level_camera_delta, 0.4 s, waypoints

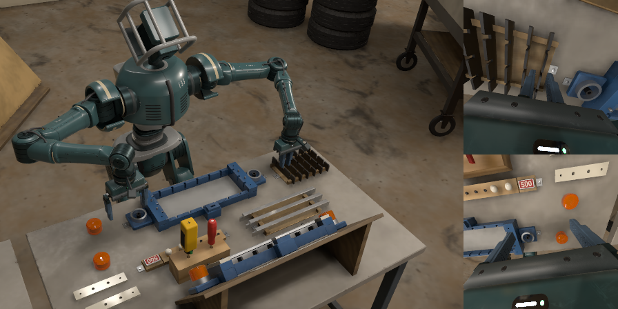R -255 1093 1100, 1 100 0, -80 1 -60, 110. L 303 1234 1545, 0 100 0, -85 0 -53, 22. Base. Camera 1296, 4 61 79, 100 -7 0

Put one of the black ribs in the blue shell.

R500500500 L497528499501501499494 B500500500
